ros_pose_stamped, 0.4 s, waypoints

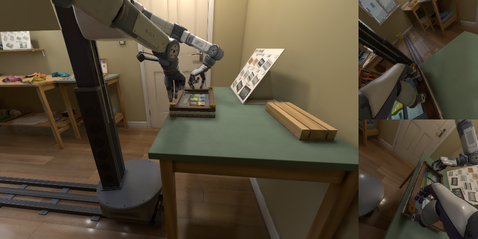R 308 -203 888, 0 1 -100, 29 96 1, 33, tips 15 23 124, 24 71 125, 6 71 125, -10 40 66, -22 39 59. L 468 113 859, 1 2 -100, 98 -22 0, 32, tips 16 -23 124, 24 -71 125, 6 -69 124, -10 -40 64, -21 -39 58. Base. Camera 302 -887 1078, 4 92 -40, 100 -6 -3
right_pose: {position: {x: 0.3077, y: -0.2026, z: 0.8885}, orientation: {x: -0.145, y: -0.989, z: -0.003, w: 0.002}}
right_gripper: {position: 0.0330}
right_thumb: {thumb_x: 0.0151, thumb_y: 0.0229, thumb_z: 0.1241}
right_index: {index_x: 0.0235, index_y: 0.0712, index_z: 0.1249}
right_middle: {middle_x: 0.0060, middle_y: 0.0705, middle_z: 0.1247}
right_ring: {ring_x: -0.0095, ring_y: 0.0401, ring_z: 0.0656}
right_little: {little_x: -0.0215, little_y: 0.0392, little_z: 0.0593}
left_pose: {position: {x: 0.4679, y: 0.1132, z: 0.8594}, orientation: {x: -0.781, y: -0.625, z: -0.007, w: 0.004}}
left_gripper: {position: 0.0321}
left_thumb: {thumb_x: 0.0159, thumb_y: -0.0232, thumb_z: 0.1238}
left_index: {index_x: 0.0240, index_y: -0.0712, index_z: 0.1248}
left_middle: {middle_x: 0.0062, middle_y: -0.0694, middle_z: 0.1244}
left_ring: {ring_x: -0.0102, ring_y: -0.0399, ring_z: 0.0644}
left_little: {little_x: -0.0211, little_y: -0.0391, little_z: 0.0584}
base: {forward: 0.0000, left: 0.0000, turn_left: 0.000}

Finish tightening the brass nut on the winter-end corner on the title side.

right_pose: {position: {x: 0.3085, y: -0.2032, z: 0.8885}, orientation: {x: -0.149, y: -0.989, z: -0.001, w: 0.002}}
right_gripper: {position: 0.0331}
right_thumb: {thumb_x: 0.0152, thumb_y: 0.0227, thumb_z: 0.1241}
right_index: {index_x: 0.0235, index_y: 0.0712, index_z: 0.1248}
right_middle: {middle_x: 0.0060, middle_y: 0.0706, middle_z: 0.1247}
right_ring: {ring_x: -0.0096, ring_y: 0.0400, ring_z: 0.0639}
right_little: {little_x: -0.0213, little_y: 0.0393, little_z: 0.0592}
left_pose: {position: {x: 0.4677, y: 0.1133, z: 0.8468}, orientation: {x: -0.780, y: -0.626, z: -0.004, w: 0.004}}
left_gripper: {position: 0.0164}
left_thumb: {thumb_x: 0.0159, thumb_y: -0.0330, thumb_z: 0.1219}
left_index: {index_x: 0.0231, index_y: -0.0659, index_z: 0.1239}
left_middle: {middle_x: 0.0062, middle_y: -0.0665, middle_z: 0.1236}
left_ring: {ring_x: -0.0102, ring_y: -0.0398, ring_z: 0.0601}
left_little: {little_x: -0.0200, little_y: -0.0391, little_z: 0.0541}
base: {forward: 0.0001, left: 0.0000, turn_left: 0.000}
